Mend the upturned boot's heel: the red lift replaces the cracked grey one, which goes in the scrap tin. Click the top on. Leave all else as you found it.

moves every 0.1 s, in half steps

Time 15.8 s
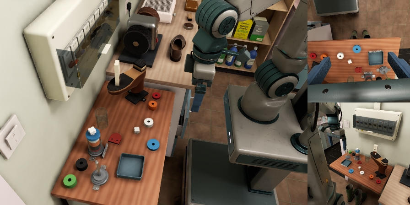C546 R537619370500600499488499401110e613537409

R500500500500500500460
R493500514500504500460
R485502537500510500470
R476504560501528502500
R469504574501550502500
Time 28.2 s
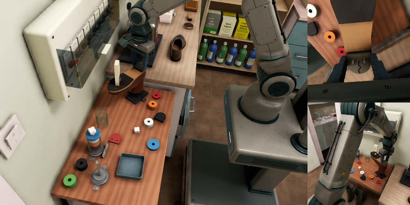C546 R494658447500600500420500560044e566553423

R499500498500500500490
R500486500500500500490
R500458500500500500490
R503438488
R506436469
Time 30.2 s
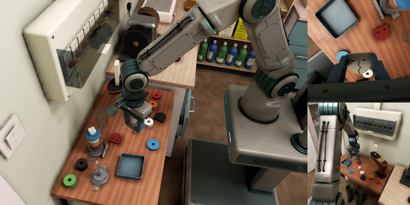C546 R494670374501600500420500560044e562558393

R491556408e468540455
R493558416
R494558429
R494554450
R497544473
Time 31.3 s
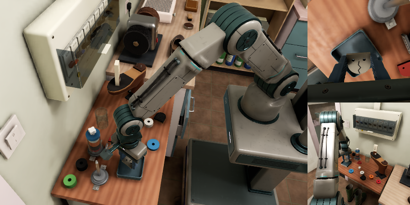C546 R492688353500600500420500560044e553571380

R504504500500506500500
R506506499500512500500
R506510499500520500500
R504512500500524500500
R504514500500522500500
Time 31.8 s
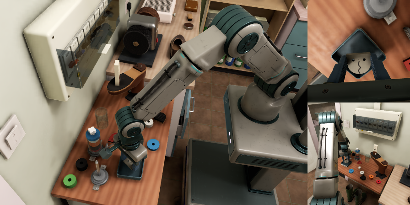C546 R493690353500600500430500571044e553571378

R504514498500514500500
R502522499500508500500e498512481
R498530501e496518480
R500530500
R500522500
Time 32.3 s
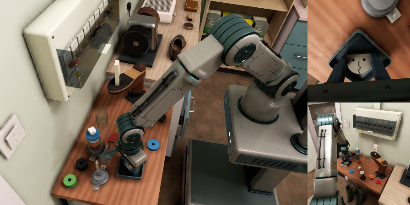C546 R494697352500600500433500575044e552575374

R500510500
R500504500
hold
hold
R500500500500500500510
hold
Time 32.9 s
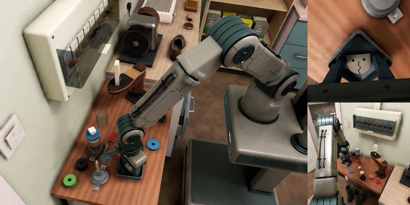C546 R494698352500600500433500574054e551576374

hold
hold
R501486502
R501462502
R499442509500496500500
R494438522500488500500
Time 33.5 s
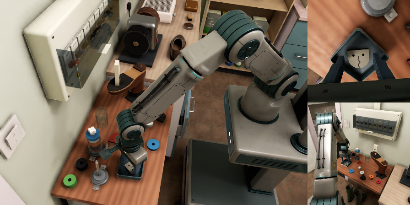C546 R494691353500600500432500574054e554572375

R489448541500480500500
R486462558500472500500
R482482571500466500500
R477498575500464500500
R474516572500464500500
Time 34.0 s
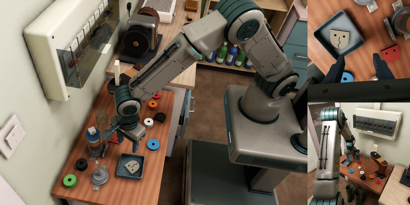C546 R489683368500600500416500554054e554567386

R467528566500464500500
R461534556500466500500
R455530543500470500500
R458524529500478500500
R462518518500486500500
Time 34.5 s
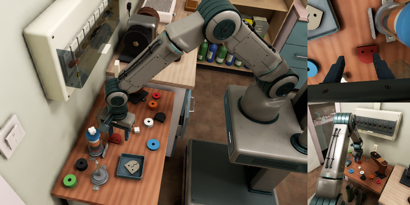C546 R479690381500600500404500529054e545574395

R473510509e481520512
Re491508510
R498500501
hold
hold
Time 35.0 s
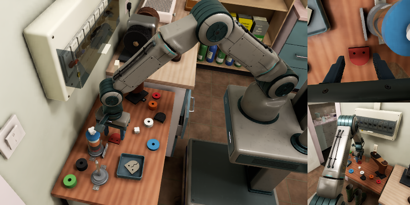C546 R476692382500600500404500527054e542576397

R500516500
R499532498
R498536496
R499526498
R500514500
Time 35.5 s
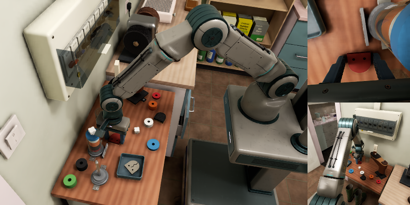C546 R476698382500600500404500527054e540580396

hold
hold
hold
R500500500500500500460
R500500500500500500460
R500500500500500500460
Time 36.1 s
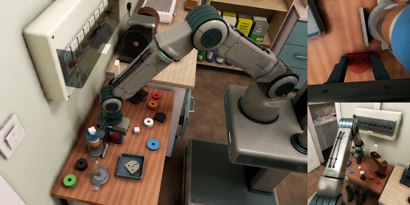C546 R476699382500600500404500527044e540580396

R500500500500500500490
R504488500500500500490
R513468499500500500490
R534450499500502500500
R565442499500504500500
R585440505500508500500
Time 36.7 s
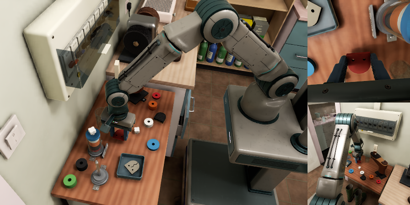C546 R483690381500600500404500528044e546571396

R592436517500512500500
R582432535499512498500
R567426550501514497500
R547422565501514497500
R528420575499514498500
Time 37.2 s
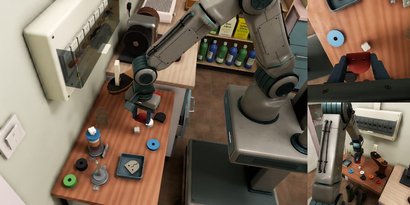C546 R501672391499600500408499539044e566553401

R512420584499514498500
R503422588502514499500
R495428589502512499500
R489432592500514500500
R484438596500514500500
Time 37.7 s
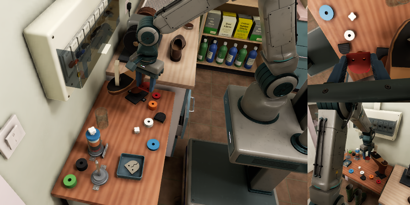C546 R502652414500600500413500550044e576547410

R481444599500514500500
R480458602500512500500
R478476607502512499500
R480500600502510499500
R482528581500508500500e465520535
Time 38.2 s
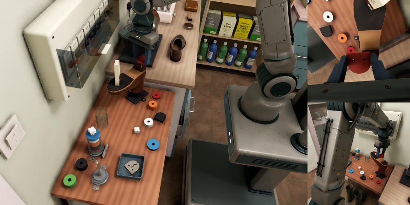C546 R496644440500600500419500559044e573548417

R488544553
R495544524
R498532505
R500516500
R500504500
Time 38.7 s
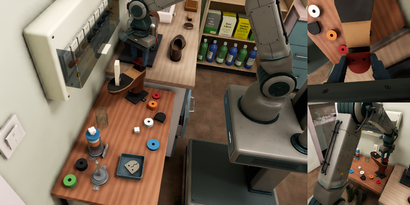C546 R494652447500600500420500560044e568551421

hold
hold
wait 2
R500504500500502500500
R500508500
R500510500
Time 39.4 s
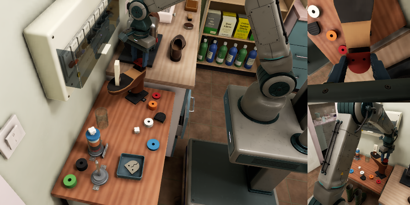C546 R495653447500600500421500561044e568552421

R500510500
R500510500
R500510500
R500510500
R500510500
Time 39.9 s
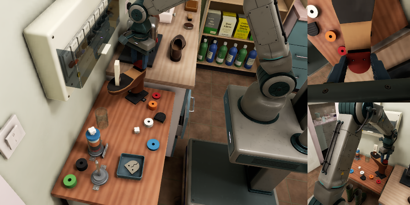C546 R495656447500600500421500561044e567552421

R500510500
R500510500
R500510500
R500510500
hold
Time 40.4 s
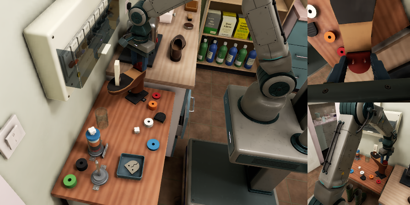C546 R495658447500600500421500561044e566553421

R500506500
hold
hold
R500500500
hold
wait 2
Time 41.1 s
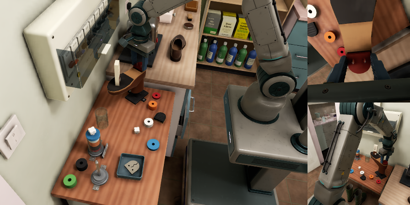C546 R495658447500600500421500561044e566553421

R500500500500500500520
hold
hold
hold
R500492500
R500476500
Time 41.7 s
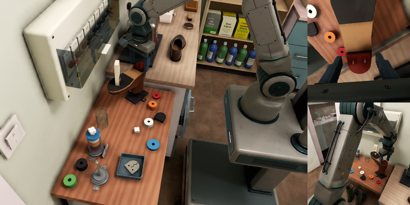C546 R495658447500600500421500561064e566553421

R505458496
R516448482
R529454461500498500500
R548472438500494500500
R557494426500490500500
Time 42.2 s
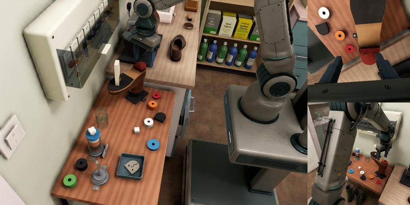C546 R500648440500600500420500559064e576547418

R559520425500490500500
R552544428499490498500
R546564435499490498500
R538574442500490500500
R533582449500490500500
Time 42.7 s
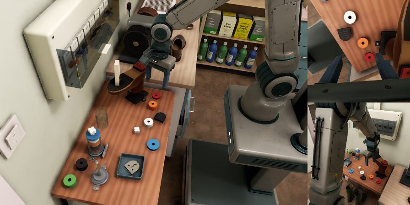C546 R514659422500600500415500552064e581544413

R526588454500490500500
R523592458500490500500
R520590465500492500500
R513582475500494500500
R506570484498496501500
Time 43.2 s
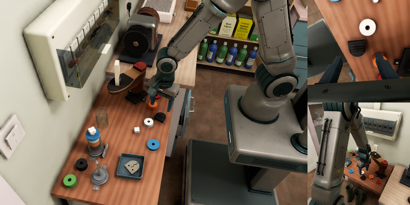C546 R519682412500600501411500545064e569550409

R503552492498496501500
R501534497
hold
hold
hold
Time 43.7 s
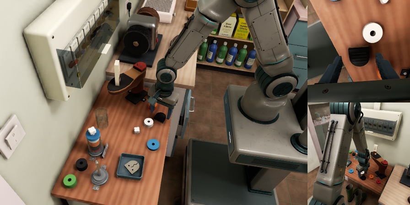C546 R520690411500600500410500544064e563554409

R500500500
R500506500
R500518500
R500530500
R500532500
